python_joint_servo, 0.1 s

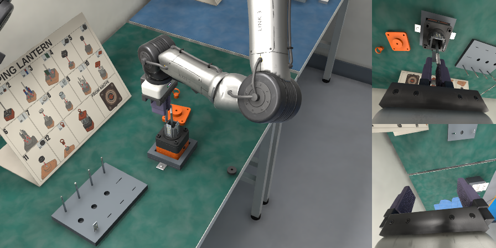R joints 47 16 -37 86 41 -115 38, 576 -150 359, 0 0 -100, 0 100 0, 94. L joints 43 26 -110 124 32 -86 19, 187 64 159, 0 0 -100, 100 1 0, 13. Torso joints 586. Base. Camera 1008 584 1046, -63 -34 -70, -47 88 -1
right.servo_j([0.824, 0.288, -0.650, 1.508, 0.721, -2.011, 0.669])
right.gripper.move(0.094)
left.servo_j([0.756, 0.462, -1.915, 2.169, 0.565, -1.498, 0.329])
left.gripper.move(0.013)
torso.move(0.586)
base.move(0.000, 0.000, 0.000)

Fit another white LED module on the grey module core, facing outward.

left.servo_j([0.752, 0.464, -1.918, 2.163, 0.560, -1.491, 0.327])
left.gripper.move(0.000)
